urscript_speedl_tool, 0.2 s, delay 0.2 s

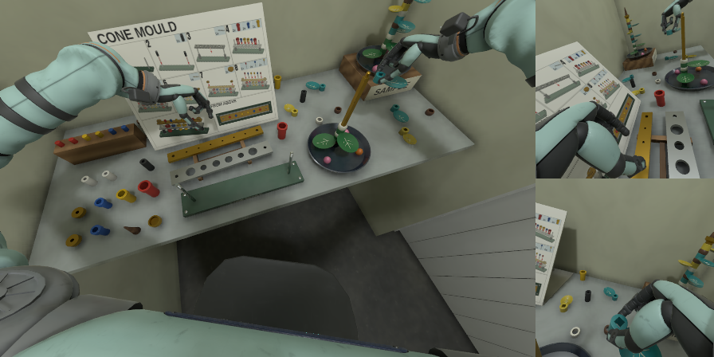R 269 278 424, -49 87 0, -1 0 100, 10, tips 13 23 104, 13 53 105, 5 38 53. L -174 335 344, 36 91 -22, -52 0 -85, 21, tips 13 -16 105, 13 -62 105, 5 -37 62. Base. Camera 465, -2 89 46, 100 3 0

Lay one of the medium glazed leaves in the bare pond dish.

speedl(in_tool([0.145, -0.051, -0.054, 0.49, 0.06, -0.82]), a=5) # right
rq_move(255) # right
set_thumb([0.000, 0.000, 0.000]) # right
set_index([0.000, 0.000, 0.000]) # right
set_middle([0.000, 0.000, 0.000]) # right
speedl(in_tool([0.000, 0.000, 0.000, 0.00, 0.00, 0.00]), a=5) # left
rq_move(190) # left
set_thumb([0.000, 0.000, 0.000]) # left
set_index([0.000, 0.000, 0.000]) # left
set_middle([0.000, 0.000, 0.000]) # left
set_base([0.000, 0.000, 0.00])
